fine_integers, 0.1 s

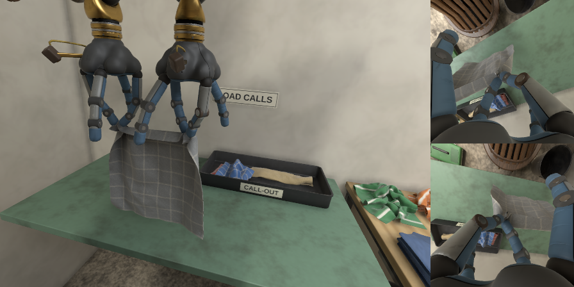R 398 -22 335, 1 0 -100, 55 83 0, 0, tips 0 -8 179, 115 0 177, 0 11 180, -115 0 177. L 397 167 334, 0 0 -100, -31 95 0, 0, tips 0 6 179, 116 0 177, 1 -14 180, -115 0 177. Base. Camera -42 -196 485, 90 22 -36, 26 -96 6
39826,-2222,33533,9056,30023,20,0,0,-831,17922,11507,-27,17670,-24,1080,17983,-11518,2,17693,39710,16688,33424,-4975,30983,-19,38,0,617,17944,11586,36,17687,70,-1381,17950,-11529,-13,17689,0,0,0

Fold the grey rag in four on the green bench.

39888,-2226,33625,9038,30052,0,28,0,338,17224,11583,-27,17662,-29,-621,16961,-11527,2,17686,39853,16673,33469,-4966,31006,-16,0,0,-529,17288,11632,36,17669,36,345,16948,-11527,-13,17655,8,2,-4
